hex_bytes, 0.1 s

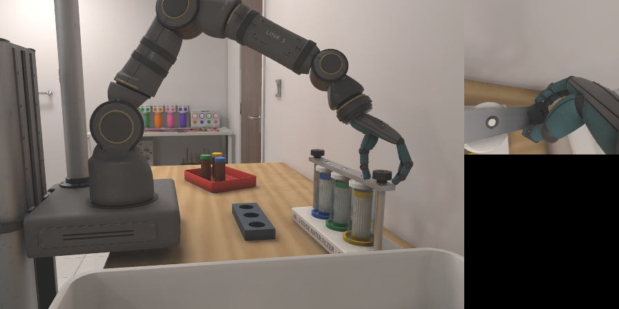R 271 148 670, -1 100 1, 83 2 -56, 38, tips 13 14 105, 20 64 106, 6 64 105. Base. Camera 328, 0 16 99, 100 0 0

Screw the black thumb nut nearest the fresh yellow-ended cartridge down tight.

8057FF7F98097F65D988A800800800800800800800800800800800800
